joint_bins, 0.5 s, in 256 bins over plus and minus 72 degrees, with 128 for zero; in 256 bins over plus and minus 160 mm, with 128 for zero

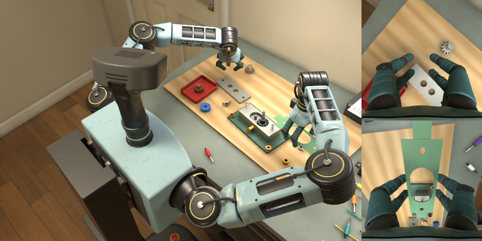R joints 115 39 -110 91 -71 86 53, 509 -177 142, 0 0 -100, -100 9 0, 54, tips 19 -34 131, 19 36 131, -19 35 131, -19 -35 131. L joints 106 32 -116 74 -99 73 -7, 645 269 91, 35 29 -89, 64 -77 0, 30, tips 19 23 131, 19 -23 131, -19 -23 131, -19 23 131. Torso joints 660. Base. Camera -168 -531 1033, 37 56 -75, 77 -63 -9

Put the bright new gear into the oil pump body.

128 128 128 128 128 128 128 116 128 128 128 128 128 128 128 128 128 128 128 128 124 124 127 122 112 104 110 68 128 128 128 128 128 128 128 128 128 128 128 128 128 128 128 128
